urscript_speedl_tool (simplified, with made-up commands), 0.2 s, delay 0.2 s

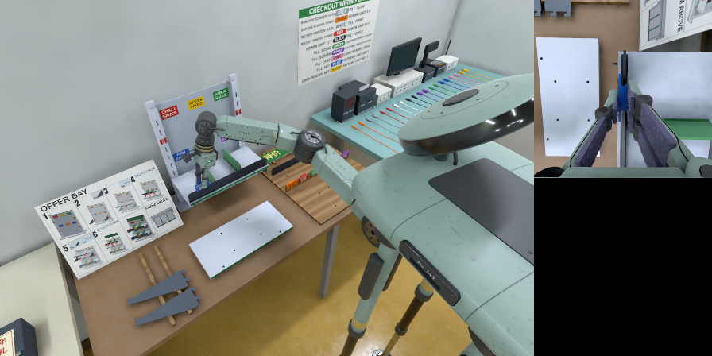R -283 767 849, -21 97 -15, -60 0 80, 10. Base. Camera 983, -3 66 75, 100 5 0

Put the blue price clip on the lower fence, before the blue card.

speedl(in_tool([-0.005, -0.003, 0.026, 0.00, 0.00, 0.00]), a=5)
rq_move(255)
set_base([0.000, 0.000, 0.00])
